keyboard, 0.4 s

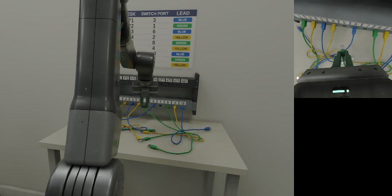R -5 220 829, -1 91 42, 100 -1 4, 12. Base. Camera 1144, 1 22 98, 100 -3 0

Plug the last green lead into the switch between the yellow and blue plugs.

> a2 f12 w54 i3 e10 x12
